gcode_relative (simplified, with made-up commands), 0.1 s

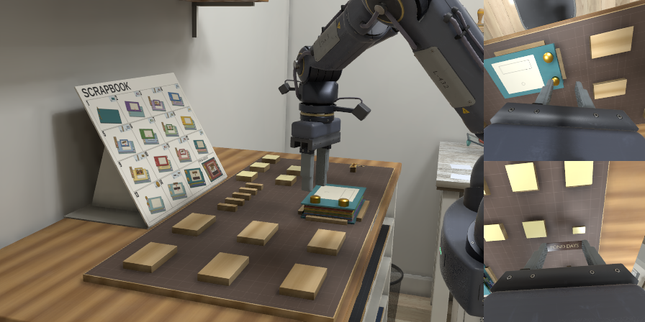R 519 -353 79, 0 0 -100, 2 -100 0, 69. L 419 75 91, 0 0 -100, 29 96 0, 43. Base. Camera 190 1128 374, 33 -92 -22, -94 -34 1

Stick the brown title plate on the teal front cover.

T1 G91 G1 X-10.4 Y22.3 Z0.4 A0.0 B0.0 C0.0 S59.2
T2 G91 G1 X-0.8 Y11.8 Z5.6 A0.0 B0.0 C9.4 S75.5
